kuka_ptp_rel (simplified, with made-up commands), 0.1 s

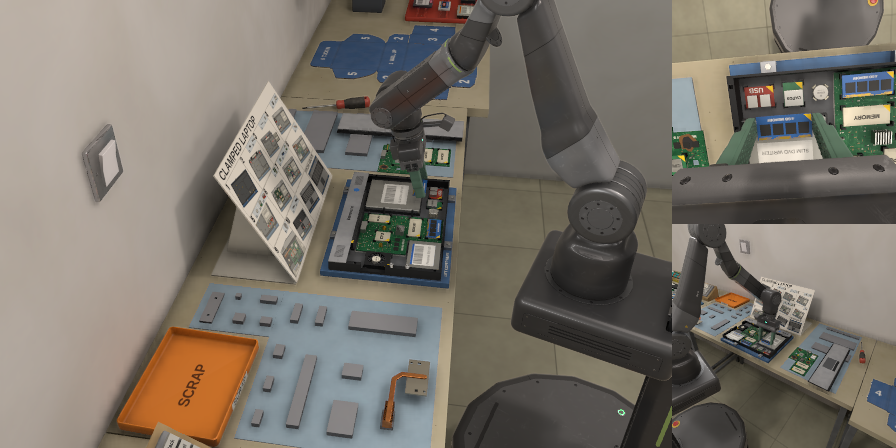R joints 0 37 98 -6 59 -15, 454 -81 867, -23 -9 -97, -33 95 -1, 62. Torso joints 416. Base. Camera -28 1139 1744, 40 -69 -60, -87 -48 -2

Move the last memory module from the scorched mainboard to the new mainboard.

PTP_REL {A1 -2.91, A2 -0.55, A3 1.15, A4 0.80, A5 -0.33, A6 1.86}
GRIP(52.3)
